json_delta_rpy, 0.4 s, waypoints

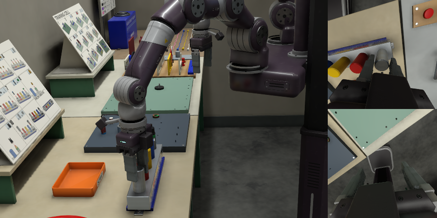R 351 -80 155, 0 0 -100, 0 -100 0, 94. L 180 663 82, 0 -1 -100, -1 100 -1, 40. Base. Camera -443 1526 648, 49 -80 -35, -86 -50 -6

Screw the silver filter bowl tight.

{"right": {"rotation": {"roll": 0.0, "pitch": 0.1, "yaw": 0.0}}, "left": {"position": {"x": -0.3, "y": -0.5, "z": -0.2}, "rotation": {"roll": -0.1, "pitch": 0.1, "yaw": 0.3}, "grip": 0.00}, "base": {"forward": 0.1, "left": 0.0, "turn_left": 0.0}}
